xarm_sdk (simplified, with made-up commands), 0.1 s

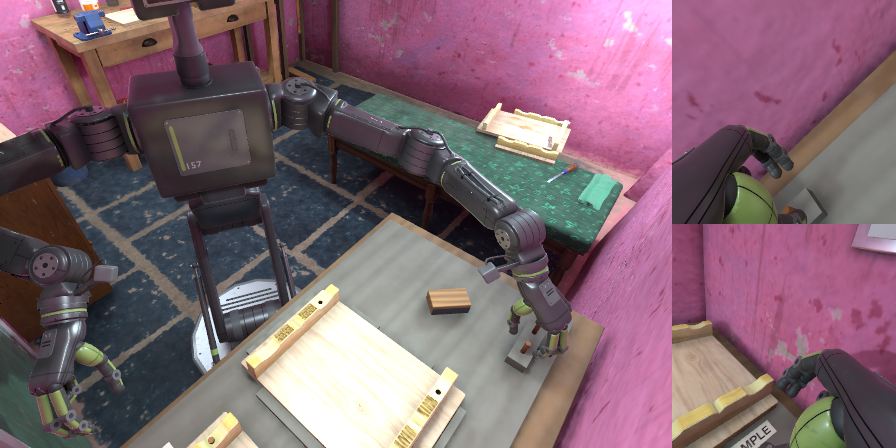R 563 -242 178, 41 30 -86, 84 -50 23, 56, tips 15 11 124, 23 82 125, 7 82 126, -10 40 66, -22 39 60. L 657 494 116, 2 -4 -100, -95 -31 -1, 41, tips 15 -20 124, 24 -75 125, 6 -75 125, -10 -40 66, -21 -39 60. Base. Camera 910 17 797, -68 24 -69, 32 95 1
right.set_servo_cartesian([562.9, -242.0, 177.8, 165.3, -27.2, 65.9])
right.set_gripper_position(492)
right.move_thumb(15.0, 11.4, 124.5)
right.move_index(23.5, 82.0, 125.4)
right.move_middle(6.7, 82.0, 125.7)
right.move_ring(-10.0, 40.0, 65.7)
right.move_little(-21.6, 38.7, 59.5)
left.set_servo_cartesian([656.9, 494.4, 116.3, -179.7, -2.6, -71.9])
left.set_gripper_position(361)
left.move_thumb(15.1, -19.5, 124.2)
left.move_index(23.9, -75.3, 125.2)
left.move_middle(5.9, -75.3, 124.9)
left.move_ring(-9.8, -40.3, 66.0)
left.move_little(-20.9, -38.8, 59.6)
base.move(0.0, 0.0, 0.0)

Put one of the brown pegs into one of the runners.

right.set_servo_cartesian([562.9, -242.1, 177.8, 165.3, -27.2, 65.9])
right.set_gripper_position(496)
right.move_thumb(15.2, 11.2, 124.5)
right.move_index(23.6, 82.4, 125.6)
right.move_middle(6.7, 81.9, 125.8)
right.move_ring(-10.0, 40.0, 65.9)
right.move_little(-21.6, 39.2, 59.7)
left.set_servo_cartesian([650.6, 520.5, 113.6, -179.9, -1.2, -72.9])
left.set_gripper_position(370)
left.move_thumb(15.3, -18.7, 124.3)
left.move_index(24.2, -75.7, 125.1)
left.move_middle(5.8, -75.4, 124.8)
left.move_ring(-10.1, -40.4, 66.4)
left.move_little(-20.7, -38.8, 59.6)
base.move(-0.1, 0.0, 0.0)
